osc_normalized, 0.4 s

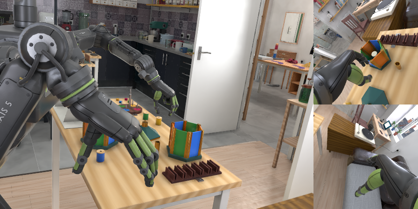R 331 -457 1103, 0 0 -100, 100 0 0, 96, tips 15 -12 123, 21 106 124, 4 106 125, -13 107 122, -28 104 102. L 481 308 964, 4 -2 -100, -98 22 -4, 37, tips 14 -21 124, 24 -73 126, 6 -73 125, -10 -40 66, -21 -39 59. Base. Camera 360 -902 1356, 7 96 -29, 99 -4 10

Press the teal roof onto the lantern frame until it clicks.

[0.000, 0.000, 0.000, 0.000, 0.000, 0.000, -1.00, 0.000, 0.000, 0.000, 0.000, 0.000, 0.000, 0.000, 0.000, 0.000, 0.000, 0.000, 0.000, 0.000, 0.000, 0.000, -0.133, 0.202, -0.061, 0.008, 0.009, -0.610, 0.24, 0.000, 0.000, 0.000, 0.000, 0.000, 0.000, 0.000, 0.000, 0.000, 0.000, 0.000, 0.000, 0.000, 0.000, 0.000, 0.000, 0.000, 0.000]
